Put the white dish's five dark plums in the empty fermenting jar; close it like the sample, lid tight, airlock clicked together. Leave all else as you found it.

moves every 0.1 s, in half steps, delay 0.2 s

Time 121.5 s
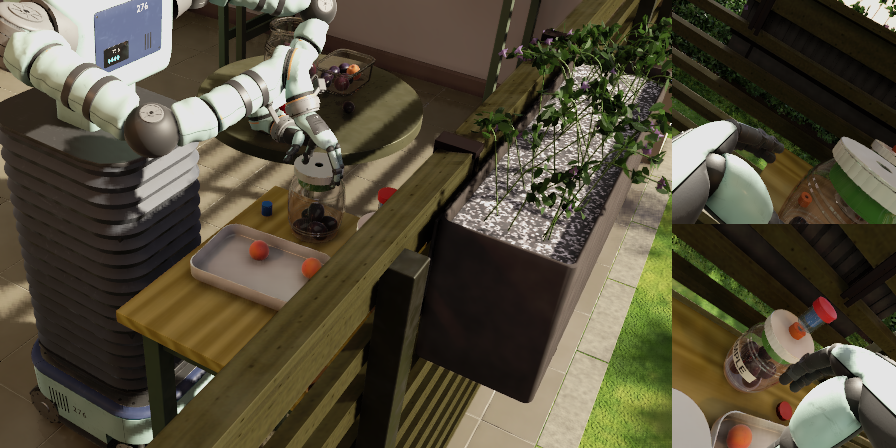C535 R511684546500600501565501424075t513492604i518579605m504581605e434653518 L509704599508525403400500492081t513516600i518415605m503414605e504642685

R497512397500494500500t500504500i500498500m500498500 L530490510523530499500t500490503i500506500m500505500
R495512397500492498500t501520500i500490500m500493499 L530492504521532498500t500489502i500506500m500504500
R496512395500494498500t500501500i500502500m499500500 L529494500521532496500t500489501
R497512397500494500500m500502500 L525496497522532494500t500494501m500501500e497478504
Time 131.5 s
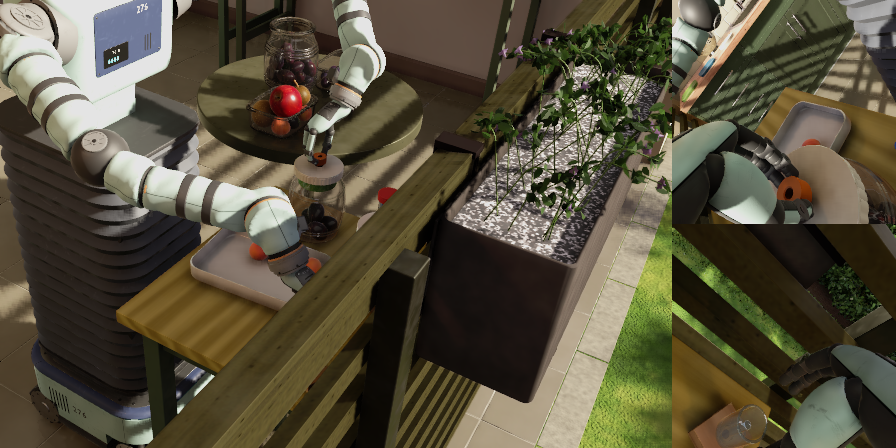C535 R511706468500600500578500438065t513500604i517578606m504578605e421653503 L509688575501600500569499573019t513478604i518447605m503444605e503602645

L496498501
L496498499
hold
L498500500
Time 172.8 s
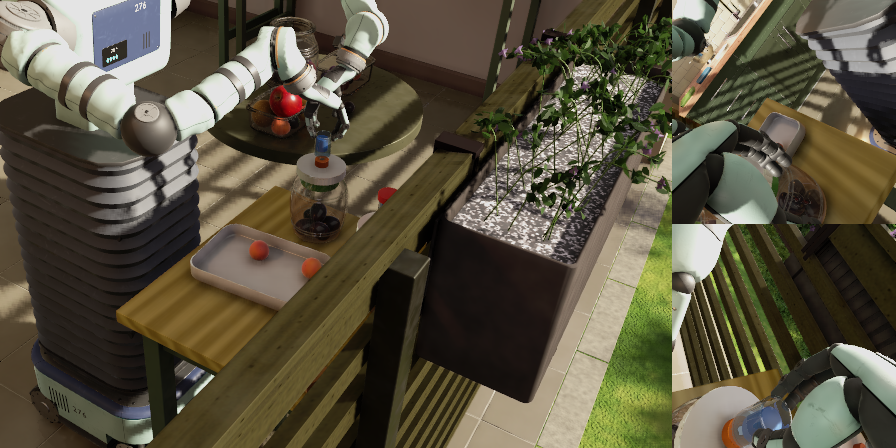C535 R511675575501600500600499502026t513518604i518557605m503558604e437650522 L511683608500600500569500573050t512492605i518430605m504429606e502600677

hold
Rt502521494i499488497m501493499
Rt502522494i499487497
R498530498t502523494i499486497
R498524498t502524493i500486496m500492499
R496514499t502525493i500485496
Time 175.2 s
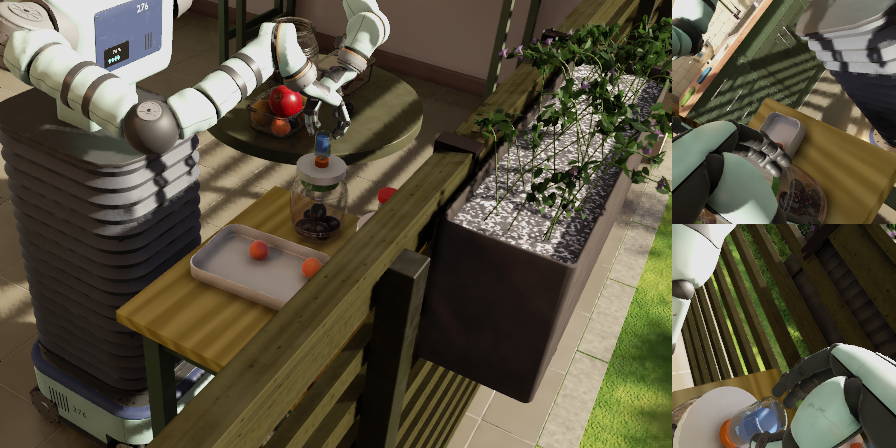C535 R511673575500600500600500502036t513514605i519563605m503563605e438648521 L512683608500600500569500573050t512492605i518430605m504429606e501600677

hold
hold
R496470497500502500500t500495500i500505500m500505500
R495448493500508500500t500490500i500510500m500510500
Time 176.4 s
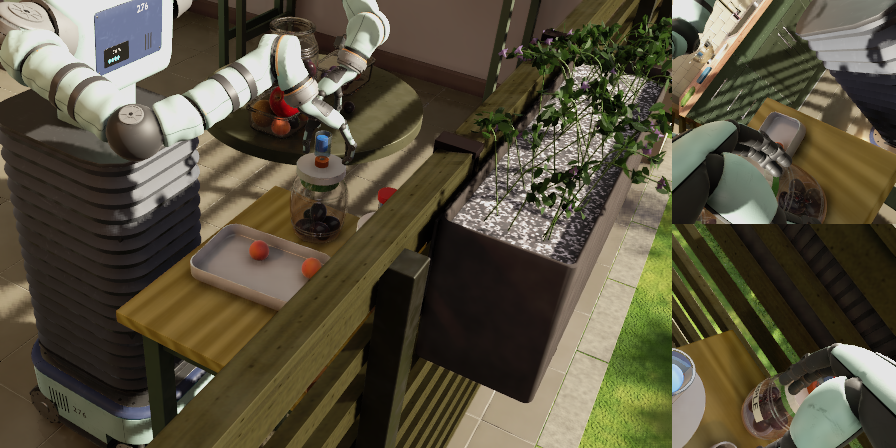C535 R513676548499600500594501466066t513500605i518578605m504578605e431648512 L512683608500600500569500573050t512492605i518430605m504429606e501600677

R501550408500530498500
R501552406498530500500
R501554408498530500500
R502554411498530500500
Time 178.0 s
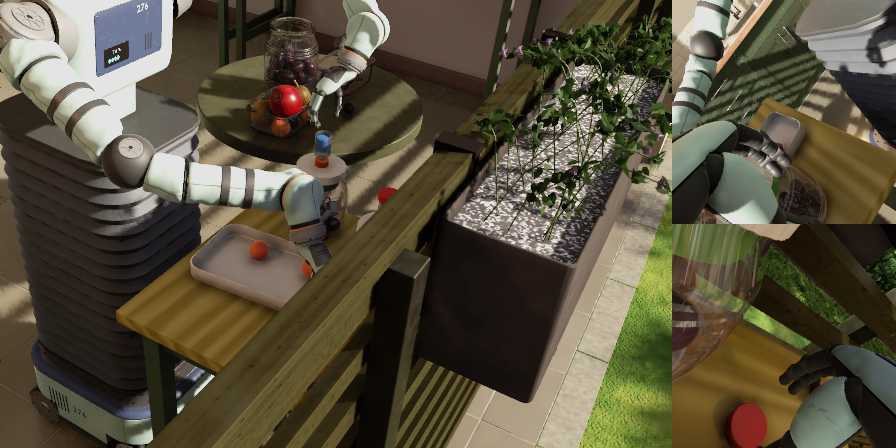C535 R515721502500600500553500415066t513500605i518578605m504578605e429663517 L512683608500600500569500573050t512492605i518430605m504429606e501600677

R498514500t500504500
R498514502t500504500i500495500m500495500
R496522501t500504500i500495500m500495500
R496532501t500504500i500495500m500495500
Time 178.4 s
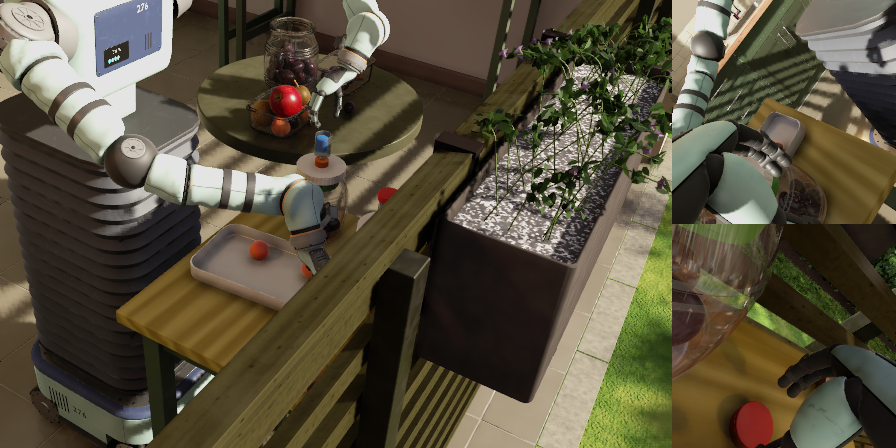C535 R516724502500600500553500415057t513504605i518573605m504573605e429664519 L512683608500600500569500573050t512492605i518430605m504429606e501600677

R496528501t500504500i500495500m500495500
R496518501t500504500i500495500m500495500
R496506499t500504500i500495500m500495500
Rt500504500i500495500m500495500
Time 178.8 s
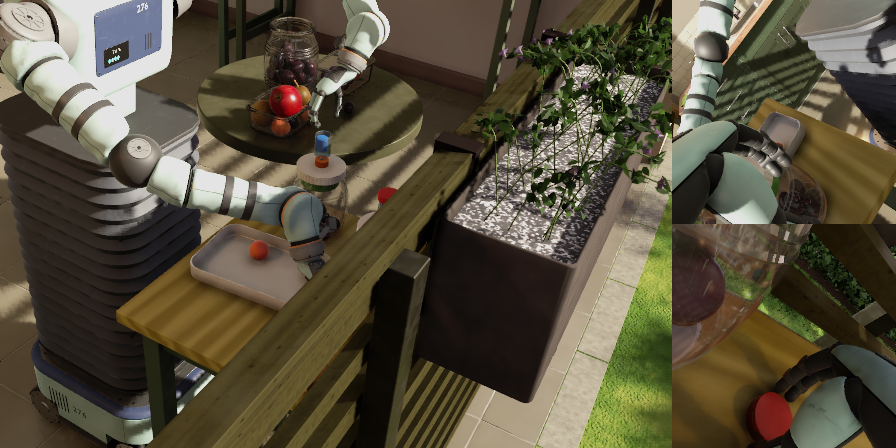C535 R516731502500600500553500415046t513508605i518567605m504567605e430666522 L512683608500600500569500573050t512492605i518430605m504429606e501600677

Rt500504500i500495500m499495500
Rt500504500i500495500m499495500
Rt500505500i500495500m500495500
Rt500501500i500499500m500499500
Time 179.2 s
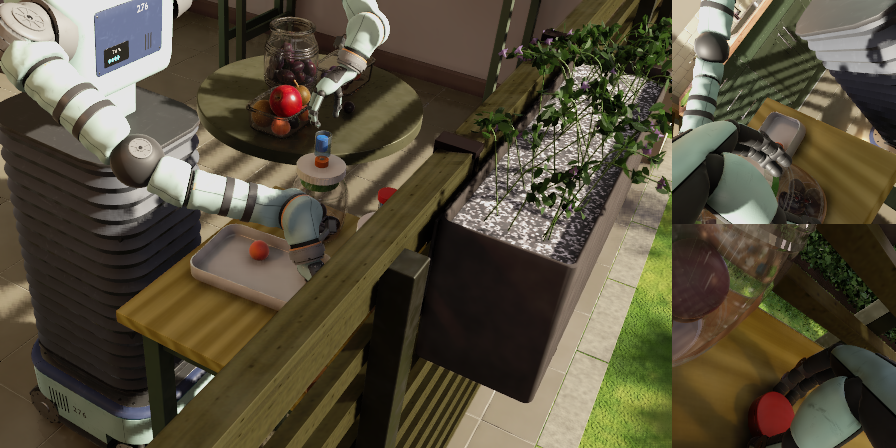C535 R516731502500600500553500415037t513512605i518561605m503561605e431666522 L512683608500600500569500573050t512492605i518430605m504429606e501600677

R496494501t500509499i500495499m500498499
R496476501t501516497i500491498m500496498
R497452504500496500500t501521496i500488497m500494498e493484474
R496430511500488500500t501519496
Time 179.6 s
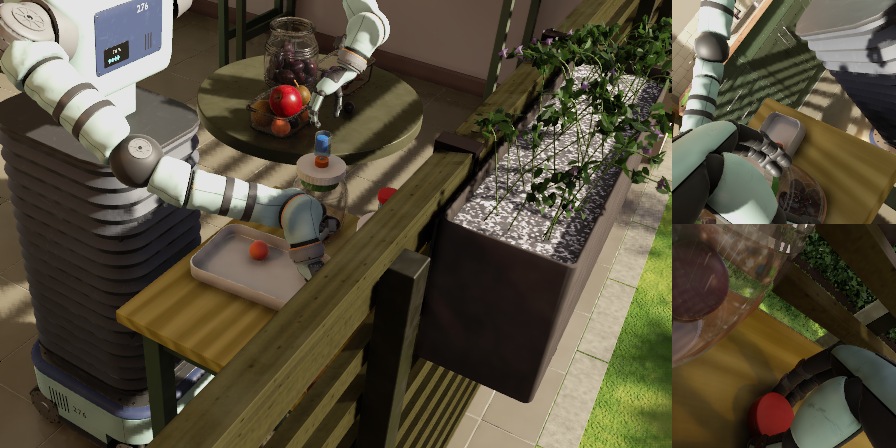C535 R516729502500600500553500415034t513513605i518560605m503560605e430665521 L512683608500600500569500573050t512492605i518430605m504429606e501600677

R495414525500482500500t501520496i499486497m501491498
R494408546500478500500
R495410562502476500500
R495416574502476500500e501478486
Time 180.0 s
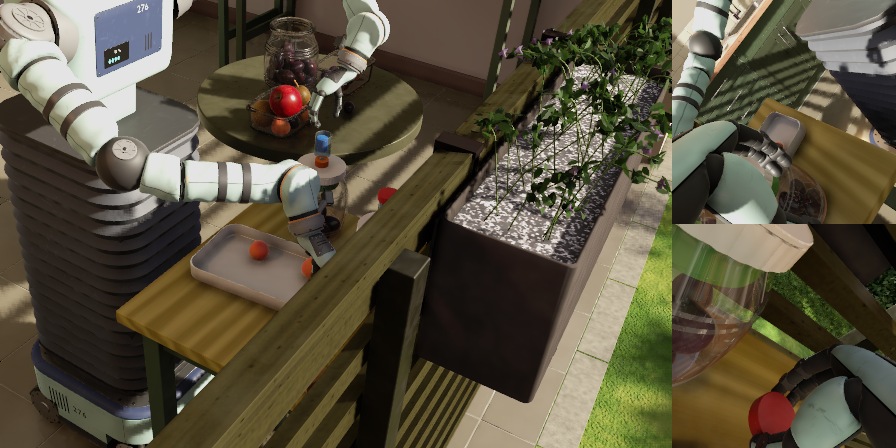C535 R515712508500600499563499422033t513514605i518559606m503560606e426662513 L512683608500600500569500573050t512492605i518430605m504429606e501600677

R493424582500476500500e509478496
R494430587500478500500e513480505
R494430589502478500500
R493432591502478502500
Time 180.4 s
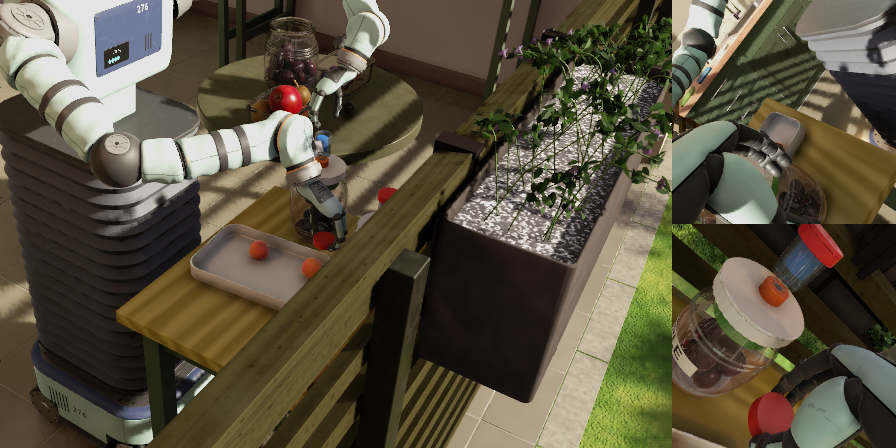C535 R514696526501600499576499434033t513514605i518559606m504560606e427657511 L512683608500600500569500573050t512492605i518430605m504429606e501600677

R494432589502478500500
R494432589500478500500
R492432588500478500500
R492432588502478500500
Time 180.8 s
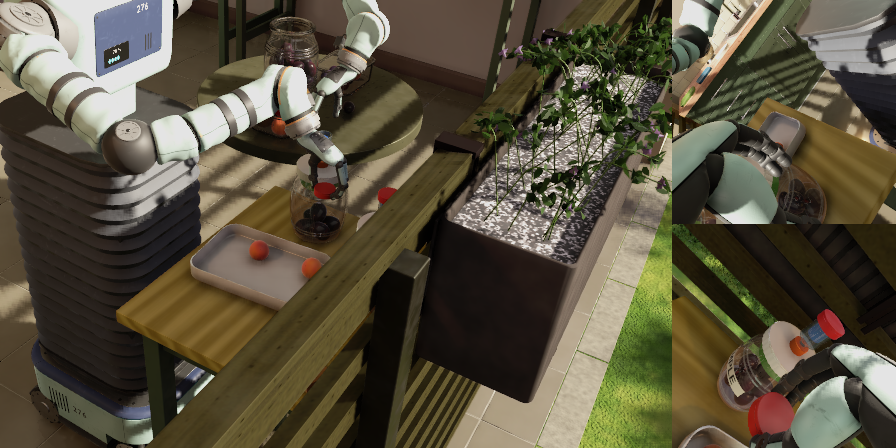C535 R513682545500600499586499448033t513514605i518559606m504560606e432652515 L512683608500600500569500572050t512492605i518430605m504429606e501600677

R492432588502478500500t502521495i499487496
R494436589500476500500
R493448584500476500500
R493482562502478500500
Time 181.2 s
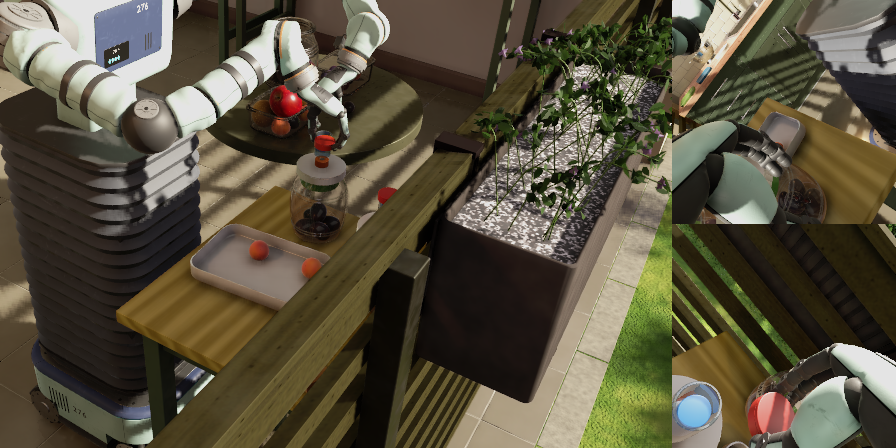C535 R512667565500600500593500464033t513514605i518559606m504560606e439645522 L512683608500600500569500572050t512492605i518430605m504429606e501600677

R495512536502482500500
R495516513500490500500
R496504501500496500500
R496498499
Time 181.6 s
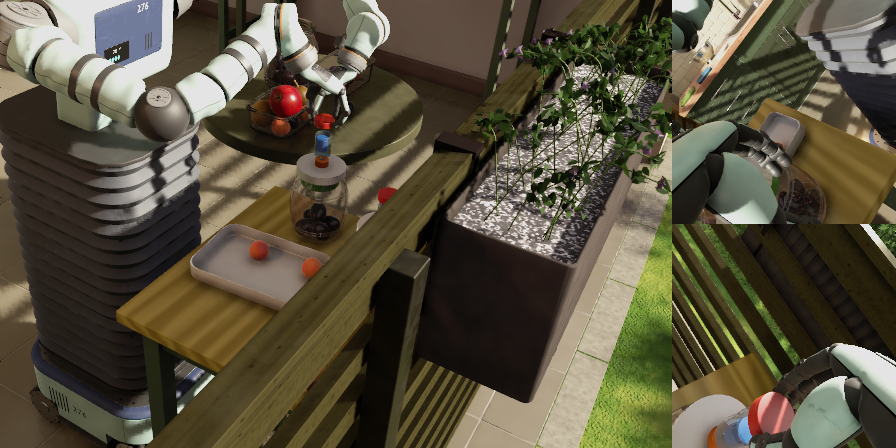C535 R511667575500600500597500476033t513514604i518559605m504560606e441645526 L512683608500600500569500573050t512492605i518430605m504429606e502600677

hold
R498498502
R498510500498500498500
R496522497499500496500
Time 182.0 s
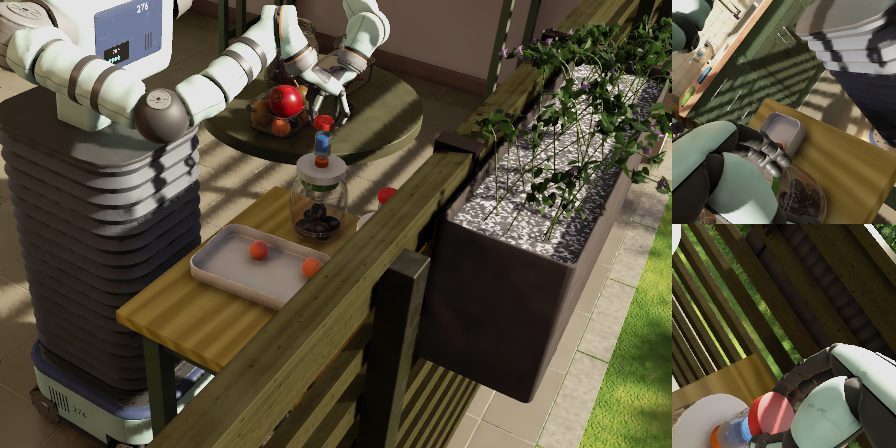C535 R511668575500600500597500477033t513514604i518559605m504560606e441646526 L512683608500600500569500573050t512492605i518430605m504429606e501600677

R496520497
R496514497
R496512499498500500500
R498508502
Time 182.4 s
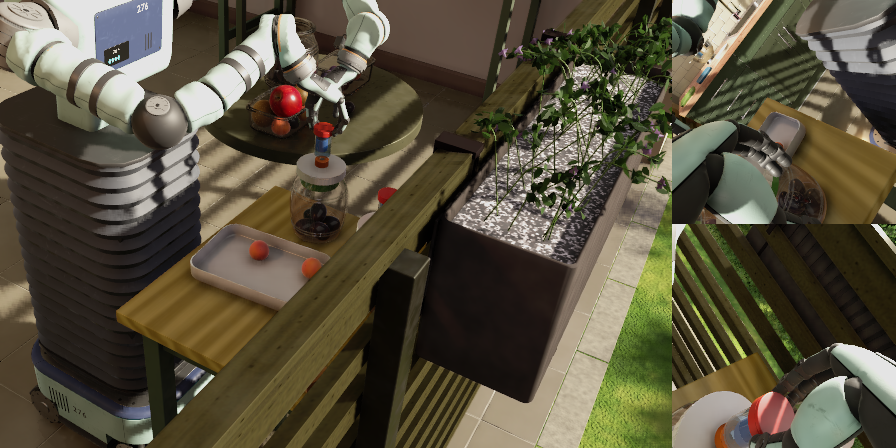C535 R511672574501600499597498477033t513514604i518559605m504560606e440649525 L512683608500600500569500573050t512492605i518430605m504429606e501600677

R498508500
R496506499
hold
hold
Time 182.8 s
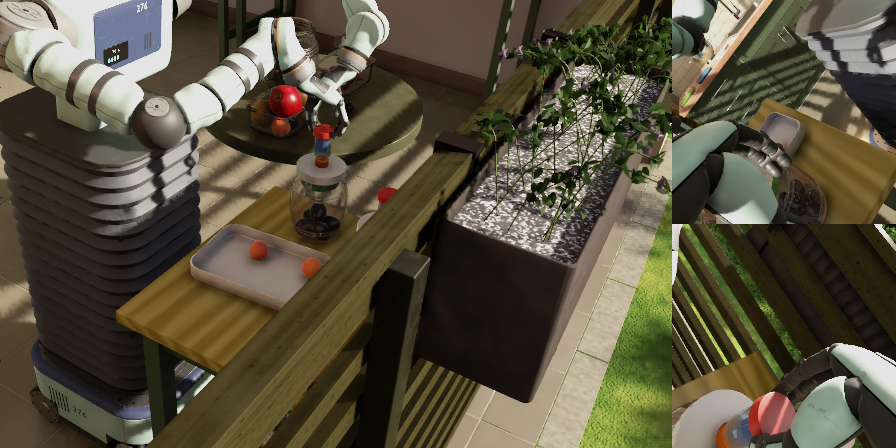C535 R511673574502600498597497477033t513513604i518559605m504559605e440649526 L512683608500600500569500573050t512492605i518430605m504429606e502600677

R498496500
R498490498
R498494498
R496500499
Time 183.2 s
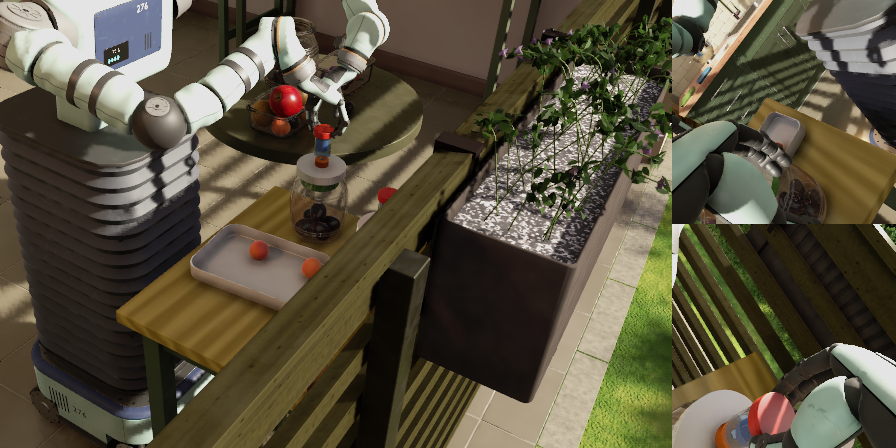C535 R512672574502600498597498477033t513513604i518559605m504559605e440649526 L512683608500600500569500573050t512492605i518430605m504429606e502600677

R496506501
R496508499
R496504499
hold
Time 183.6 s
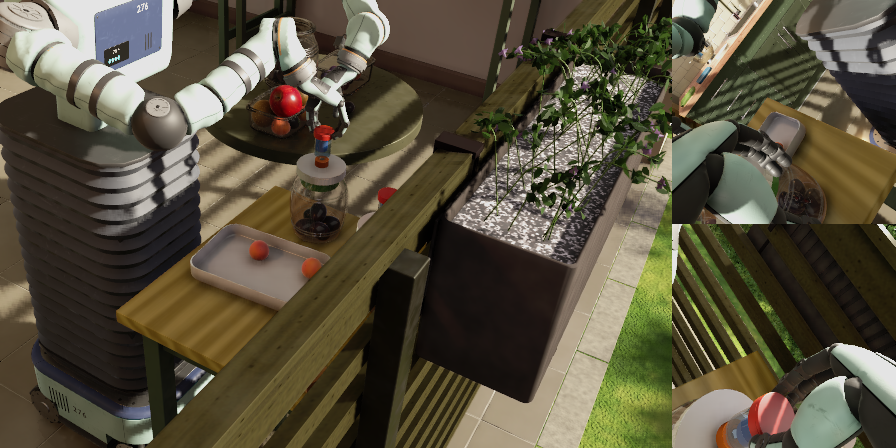C535 R512674574502600498597498477033t513514604i518559605m504559606e440649526 L512683608500600500569500573050t512492605i518430605m504429606e501600677

hold
Rt502516497i499491498m500494498
R496498499t501505499i500497499m500498499
Rt500499500i500501500m500501500
Rt499499500i500501500
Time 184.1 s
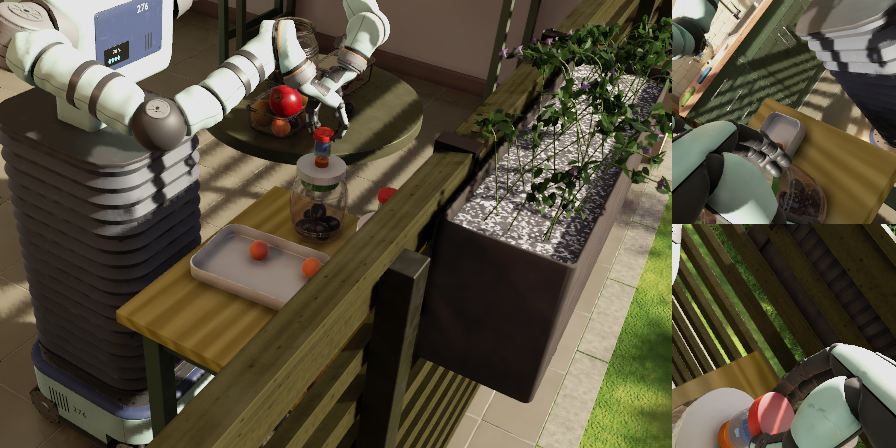C535 R511674574502600498597498477033t513513604i518559605m503559606e440650526 L512683608500600500569500573050t512492605i518430605m504429606e501600677

R498494500t499499500i500501500m500502500
R496488499502500500500t500498500i500502500m500503500
R494478501t500495500i500507500m500507500
R492470500502500502500t500497500i500507500
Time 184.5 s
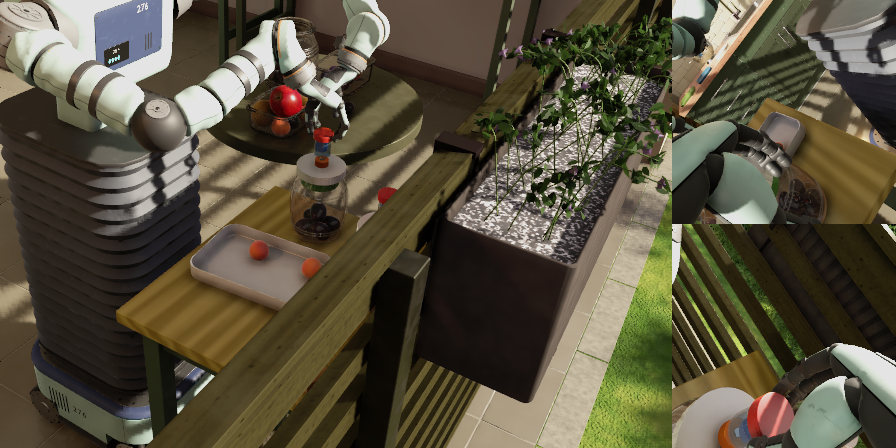C535 R512674574501600499597498477038t513511604i518561605m503562606e440649526 L512683608500600500569500573050t512492605i518430605m504429606e501600677

R494478501t499500500i500505500
Rt500502500
hold
Rt500502500
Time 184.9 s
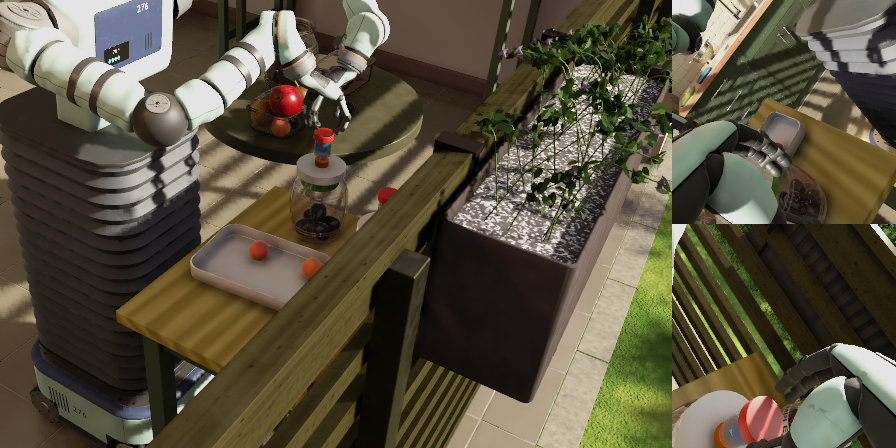C535 R511670575500600500597500477047t513508604i518568605m503568606e440647526 L512683608500600500569500573050t512492605i518430605m504429606e501600677

Rt500508500i500494500m500494500
Rt500517500i500486500m500485499
Rt500515500i500486500m500487500
Ri500490500
Rm500497500
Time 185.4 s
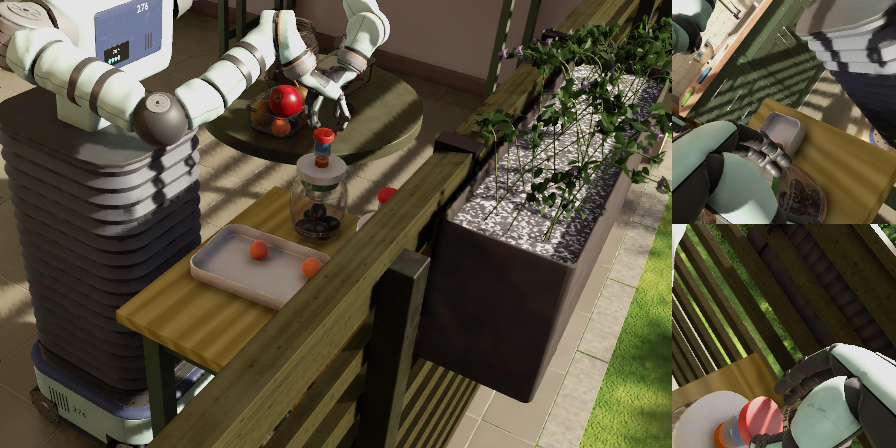C535 R511670575500600500597500477026t513520605i518559606m503559605e440647526 L512683608500600500569500573050t512492605i518430605m504429606e501600677

hold
hold
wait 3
R496504497
R496512497
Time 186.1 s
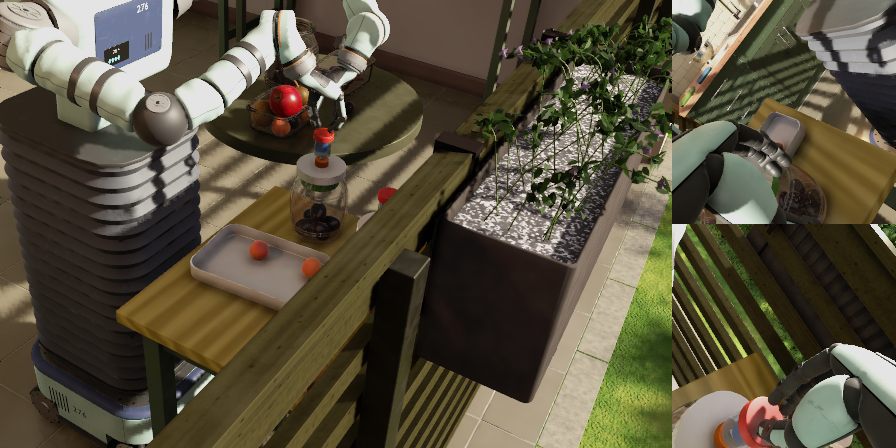C535 R511670575500600500597500477014t513526605i518552606m503554605e440647526 L512683608500600500569500573050t512492605i518430605m504429606e501600677

R496516497
R498520498
R499526496
R499532496
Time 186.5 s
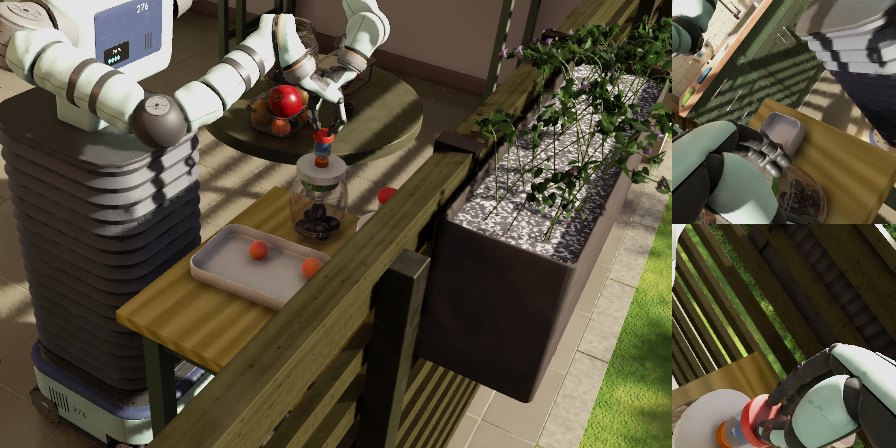C535 R511671574501600500597499477014t513526604i518552605m503553605e440648525 L512683608500600500569500573050t512492605i518430605m504429606e502600677

R501534496m501500500
Ri499500499
Rt499500501
hold
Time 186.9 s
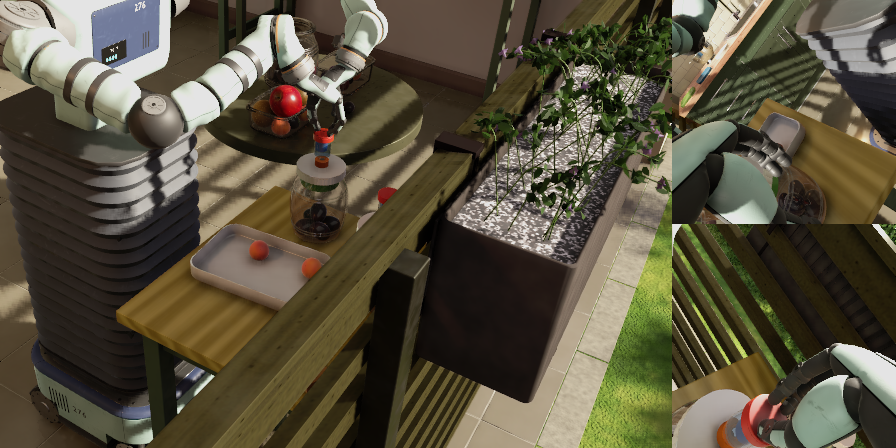C535 R511672574501600500597499477014t513526604i518552605m504553605e440649526 L511683608500600500569500573050t512492605i518430605m504429606e502600676

R501532496t500500501i500500501m499500501
R501522496i501500502
R501508496t499498501m498499502
R498496498t499497501i502500501
